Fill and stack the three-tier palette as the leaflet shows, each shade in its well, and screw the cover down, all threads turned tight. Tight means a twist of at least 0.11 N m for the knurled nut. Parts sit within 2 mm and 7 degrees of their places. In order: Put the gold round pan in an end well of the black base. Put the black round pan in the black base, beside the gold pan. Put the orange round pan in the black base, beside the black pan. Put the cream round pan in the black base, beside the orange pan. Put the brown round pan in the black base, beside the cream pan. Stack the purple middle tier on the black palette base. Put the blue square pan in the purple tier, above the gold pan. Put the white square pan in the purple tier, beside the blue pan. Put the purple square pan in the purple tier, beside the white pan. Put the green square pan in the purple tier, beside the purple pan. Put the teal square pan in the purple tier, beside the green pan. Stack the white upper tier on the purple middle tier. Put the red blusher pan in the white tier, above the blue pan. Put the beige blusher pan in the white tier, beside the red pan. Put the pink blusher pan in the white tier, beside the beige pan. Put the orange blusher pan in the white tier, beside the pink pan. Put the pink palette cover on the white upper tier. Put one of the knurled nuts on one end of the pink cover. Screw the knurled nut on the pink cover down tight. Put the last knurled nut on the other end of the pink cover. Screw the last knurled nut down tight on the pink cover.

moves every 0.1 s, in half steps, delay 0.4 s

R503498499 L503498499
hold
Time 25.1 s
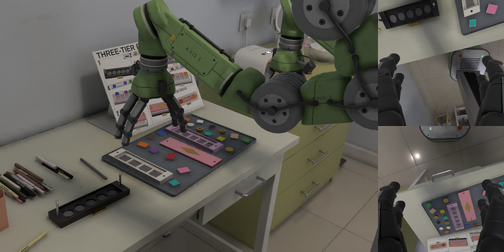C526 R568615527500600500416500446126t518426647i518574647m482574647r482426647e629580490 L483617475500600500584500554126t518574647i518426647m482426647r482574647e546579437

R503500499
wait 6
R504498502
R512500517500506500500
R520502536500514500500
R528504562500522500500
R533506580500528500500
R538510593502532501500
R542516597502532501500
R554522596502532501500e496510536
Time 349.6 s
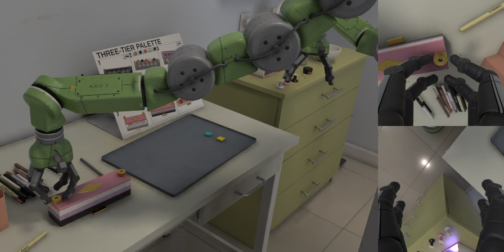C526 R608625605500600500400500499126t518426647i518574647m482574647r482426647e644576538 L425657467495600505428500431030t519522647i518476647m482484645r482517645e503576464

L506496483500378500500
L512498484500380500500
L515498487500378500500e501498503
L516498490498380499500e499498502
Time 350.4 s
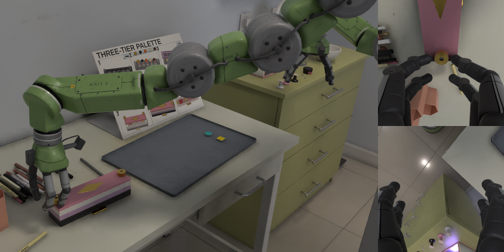C526 R608625605500600500400500499126t518426647i518574647m482574647r482426647e644576538 L426658460496600495581500442029t519523647i518477647m482477646r482522646e503575464

L519498507500378500500
L517496510500380500500e496488503
L516498514500380500500e495488502
L511498514500386500500e495488502
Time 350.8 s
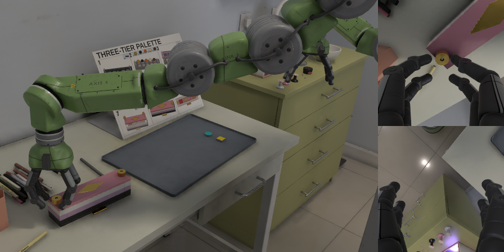C526 R608625605500600500400500499126t518426647i518574647m482574647r482426647e644576538 L429658460501600494599500514029t519523647i518477647m482477646r482522646e503574464

L507498512500400500500e493488501
L506498510500428500500
L505496504500466500500
hold
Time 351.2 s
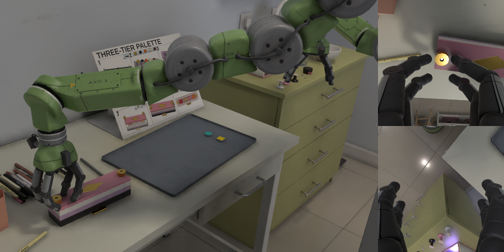C526 R608625605500600500400500499126t518426647i518574647m482574647r482426647e644576538 L432658462506600497543500590029t519523647i518477647m482477646r482522646e502570464

L503496499
hold
Lt500494500i500505500m500504500r500496500
hold
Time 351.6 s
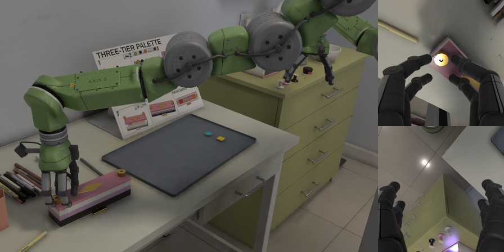C526 R608625605500600500400500499126t518426647i518574647m482574647r482426647e644576538 L433658464507600500503500600029t519523647i518477647m482477646r482522646e502569464

Lt500494499i500506499m500504500r500495500
L504496500500502500500t500499499i500506499m500504500r500495500
L504496500500506500500i500504500m500504500r500496500
L503498499500510500500t500499500i500501500m500502500r500499500
L504498497500518500500t500491497i500511496m500509496r500491496
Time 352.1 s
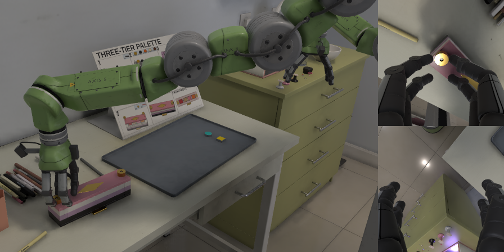C526 R608625605500600500400500499126t518426647i518574647m482574647r482426647e644576538 L433658464507600500503500600021t519518647i518481647m482480646r482519646e502569464

L504498495500528500500t500483494i500522490m500519491r500480491
L503498495500546500500t500479490i500529485m500525487r500474486
L500498491500566500500m500518491r500482491
L497498488502584501500t499480491i500529485m500517492r500483491
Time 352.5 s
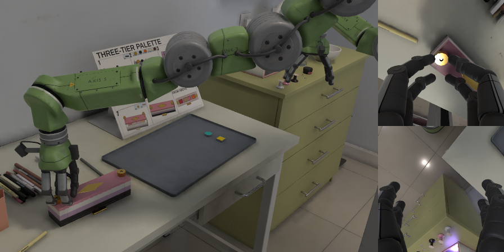C526 R608625605500600500400500499126t518426647i518574647m482574647r482426647e644576538 L433658464507600500507500600020t519518647i518483647m482484646r482515646e502569464

L494498488502596501500
L496504489500602500500t500487494i500522489m500515493r500485492
L495504491498602499500
L493504492498602499500t500488495i500520491m500513494r500487494
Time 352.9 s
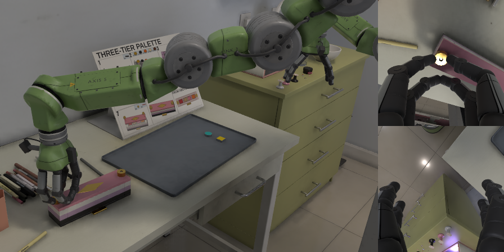C526 R608625605500600500400500499126t518426647i518574647m482574647r482426647e644576538 L433658462507600497538500592014t519515646i518484646m482494642r482505642e502570465

L491504496500602500500t500489496i500518492m500511495r500489495
L492504498500604500500t500490496i500516493m500509496r500490496
L491504500500604500500t500492497i500514494m500507497r500492497
L490504502499604502500t500495498i500510496m500504499r500496498
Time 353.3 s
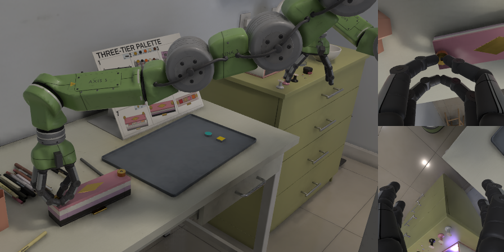C526 R608625605500600500400500499126t518426647i518574647m482574647r482426647e644576538 L430657460503600494589500545005t519510644i518489645m482494642r482505642e502572464

L492504503499602502500t500497499i500507497m500501500r500499499
L493504506497596501500t500499499i500504498m500498500r500502500e504510502
L495504506498584499500t499501500i500502499m500496501r500503501e500508500
L498504504500560500500t499501501i500501500m500495502r500504502
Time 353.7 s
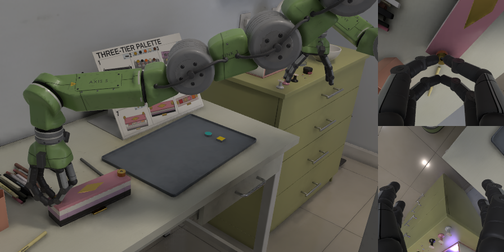C526 R608625605500600500400500499126t518426647i518574647m482574647r482426647e644576538 L427657460498600495593500463005t519510645i518489645m482494643r482505643e503574464

L500504500500528500500t499498500i500505498m500501500r500499500
Lt500495498i500510496m500507497r500493497
L502504496499500502500t500494498i500511495m500509496r500491496
Lt500496498i500509496m500504498r500496498
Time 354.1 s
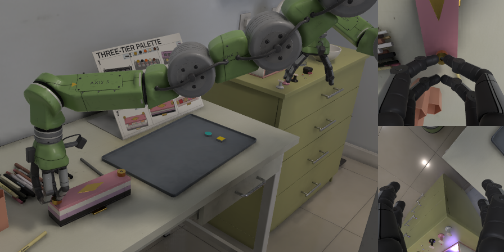C526 R608625605500600500400500499126t518426647i518574647m482574647r482426647e644576538 L425657462495600497552500414006t519511644i518489645m482491644r482508644e503576464

Lt500498499i500507497m500501500r500499500
Li500506498m500499500r500501500
L502504496500496500500t499500500i500504499m500498501r500502501
L503504495500490500500t500505501i500498500m500493502r500507502
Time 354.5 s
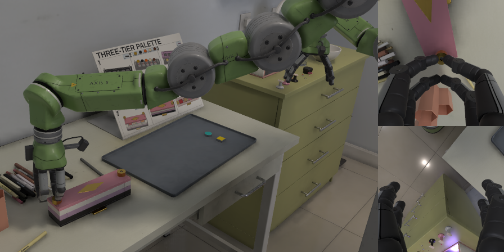C526 R608625605500600500400500499126t518426647i518574647m482574647r482426647e644576538 L425657462494600497545500411006t519510645i518488645m482493643r482506643e504576464

L503504493500476500500t500510502i500492501m500488503r500513503
L506506492499458502500t500512503i500490502m500487503r500514503
L508506493499460502500t500512502i500489502
L506500496500478500500i500492501
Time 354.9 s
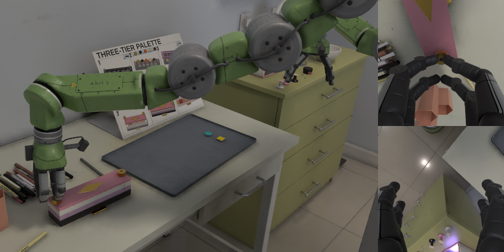C526 R608625605500600500400500499126t518426647i518574647m482574647r482426647e644576538 L425657462495600497546500411006t519510644i518488645m482491644r482507644e503576464

Lt500501500i500497500m500498500r500502500
Li500501500
hold
Lt500495500i500505500m500506500r500494500
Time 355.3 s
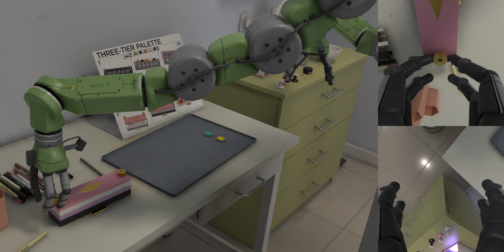C526 R608625605500600500400500499126t518426647i518574647m482574647r482426647e644576538 L425658461495600496566500425029t519523647i518478647m482478647r482521647e504576464

Lt500495500i500505500
Lt500495500i500505500
Lt500495500i500505500m500505500r500496500
L503498499t500498500i500504499m500504499r500496499
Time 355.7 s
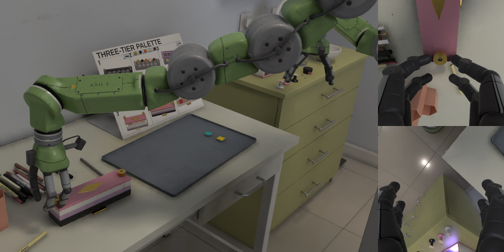C526 R608625605500600500400500499126t518426647i518574647m482574647r482426647e644576538 L426658461495600496566500425028t519522647i518478647m482478647r482521647e504576464

Lt500493497i500512495m500512495r500488495
Lt500488494i500520491m500518491r500482491
Lt500487494i500521491m500517492r500483492
Lt500485494i500523491m500513494r500487494
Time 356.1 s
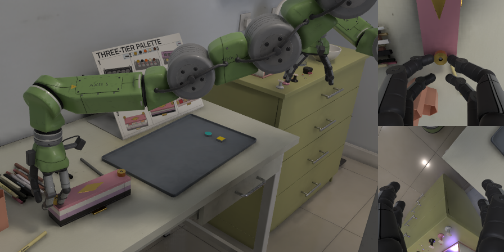C526 R608625605500600500400500499126t518426647i518574647m482574647r482426647e644576538 L426658461495600496566500425019t519517647i518481647m482485647r482515647e503576464

Lt500485494i500523490m500513494r500487494
hold
Li500523490r500487494
hold
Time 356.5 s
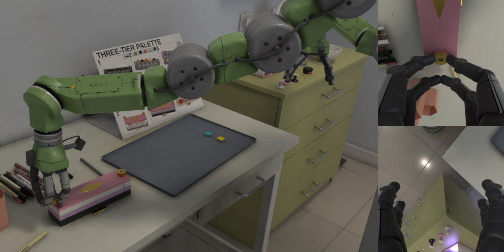C526 R608625605500600500400500499126t518426647i518574647m482574647r482426647e644576538 L426658461495600496566500425016t519515646i518483646m482494642r482505642e503576464

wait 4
L501500503499522502500t500486494i500522491m500512494r500488494
L499500506499548502500
L498500510500566500500
L498500513500576500500t500484493i500524489m500514493r500486493
L500500513500580500500t500483492i500526487m500516491r500484491
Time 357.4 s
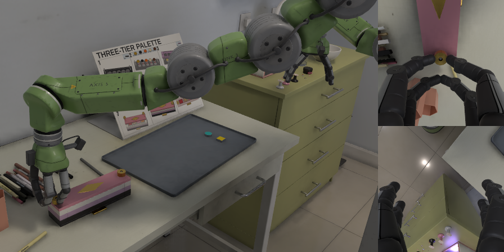C526 R608625605500600500400500499126t518426647i518574647m482574647r482426647e644576538 L425658461495600496565500424016t519515646i518483646m482494643r482505643e503576464

L503500512500582500500i500526488m500517491
L505500513500582500500t499482492
L507500512500582500500i500527488r500483491
L508500511502580501500
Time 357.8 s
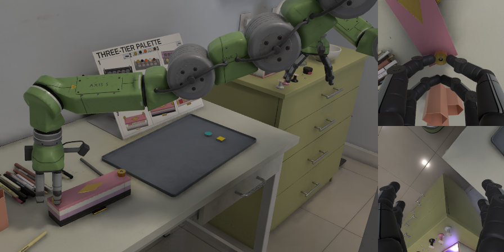C526 R608625605500600500400500499126t518426647i518574647m482574647r482426647e644576538 L424658463493600498522500402015t519515646i518483646m482494643r482505643e503576464

L508502511502580501500
L511502510500582500500
L511502510500580500500i500525488m500516492r500484492
L512502508500572500500
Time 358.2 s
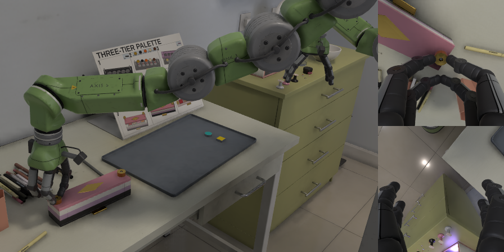C526 R608625605500600500400500499126t518426647i518574647m482574647r482426647e644576538 L425658466494600502464500407015t518515646i518484646m482494643r482505643e504577465

L511502505500558500500t500483493i500525489r500485492
L510502502500534500500
L506500501t500484493i500524490m500515493
Li500523490m500514493r500486493
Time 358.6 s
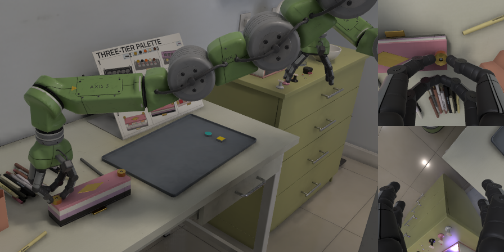C526 R608625605500600500400500499126t518426647i518574647m482574647r482426647e644576538 L426658468496600505419500441015t518515646i518484646m482494643r482505643e504577465

hold
L504502500503502499500t500485494i500521491m500512494r500488494
L504502500503508499500i500520491
L506500501500518500500t500486494r500489494
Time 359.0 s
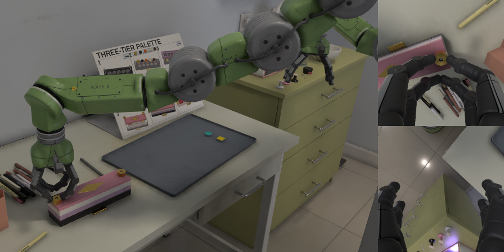C526 R608625605500600500400500499126t518426647i518574647m482574647r482426647e644576538 L427658468497600506408500460015t518515646i518484646m482494643r482505643e504577465

L506500501500530500500i500520492
L506502501500536500500
L506500501500524500500
L504500500500510500500
hold
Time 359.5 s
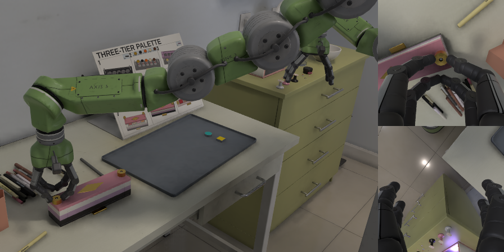C526 R608625605500600500400500499126t518426647i518574647m482574647r482426647e644576538 L427658468498600506406500466015t519515646i518484646m482494643r482505643e503577465

hold
L504500500502508501500
L505500498502518501500
L507500499500530500500
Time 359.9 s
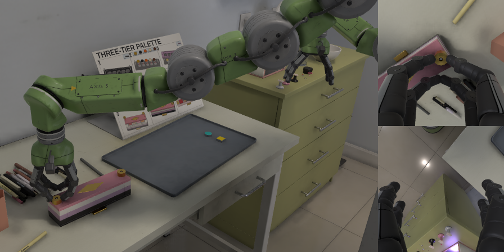C526 R608625605500600500400500499126t518426647i518574647m482574647r482426647e644576538 L428658469499600506401500483015t519515646i518483646m482494643r482505643e503577465

L507500499500536500500
L507502499500526500500
hold
L503500499500502500500
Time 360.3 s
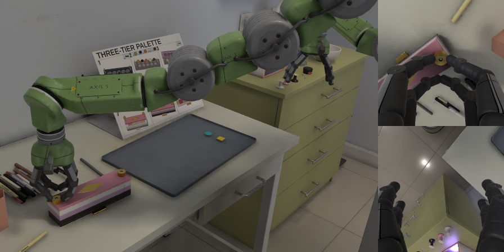C526 R608625605500600500400500499126t518426647i518574647m482574647r482426647e644576538 L428658469500600507400500492015t519515646i518483646m482494643r482505643e503577465

hold
L503500499500502500500
L505500498500512500500i500521491r500488494
L505500498500524500500
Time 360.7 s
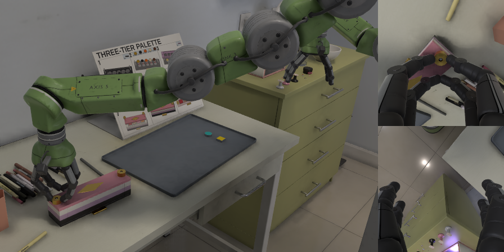C526 R608625605500600500400500499126t518426647i518574647m482574647r482426647e644576538 L429658469501600507400500507015t519515646i518483646m482494643r482505643e503577465

L508500497502538501500
L508500497502544501500
L508500497500532500500
hold
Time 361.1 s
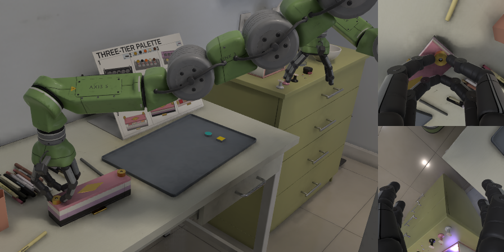C526 R608625605500600500400500499126t518426647i518574647m482574647r482426647e644576538 L429658469501600506401500511015t519515646i518483646m482494643r482505643e503577465

L503500499
hold
Lt499489496i501517494m500509496r500491496
L503500499500494500500t500496499i500506498m500503499r500497499
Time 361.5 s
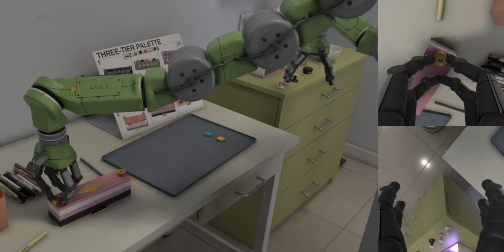C526 R608625605500600500400500499126t518426647i518574647m482574647r482426647e644576538 L430658468503600506407500537015t519515646i518483646m482494643r482505643e503577465

L500500500500484500500t500501500i500499500m500499500r500501500
L497500501500468500500t500501500i500499500m500499500r500501500
L496498500500448500500t500502500i500499500m500498500r500502500
L491498500500424500500t500502500i500498500m500498500r500502500
L489498499500408500500t500505500i500495500m500492501r500508501
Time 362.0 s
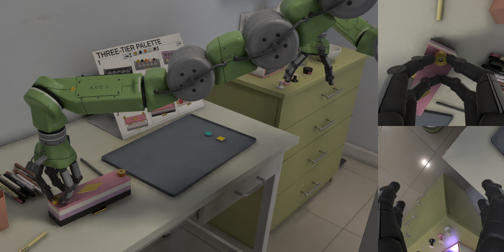C526 R608625605500600500400500499126t518426647i518574647m482574647r482426647e644576538 L430658468503600506406500535017t519515646i518483646m482494644r482506644e503577465

L488496497499400502500t500506500i500494500m500489502r500511502
L489496495499398502500t499503500i500494500m500489502r500511502
L490496493499396502500r500508501
L494496490500398500500i500501500m500495501r500505501
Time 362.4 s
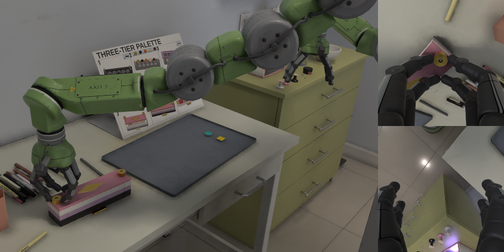C526 R608625605500600500400500499126t518426647i518574647m482574647r482426647e644576538 L428659468501600506400501501021t519518646i518481646m482492644r482508644e503576465

L494496488500410500500i500503500
Re499498502 L498496490500426500500e500504500
L501496494499456502500e504508500
hold
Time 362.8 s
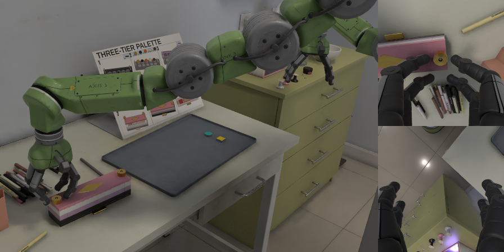C526 R608625605500600500400500499126t518426647i518574647m482574647r482426647e644576538 L425658467496600505425500434032t518523646i518475646m482480646r482519646e503576465

L503498499500498500500
hold
hold
Lt500498500i500502500m500502500r500498500
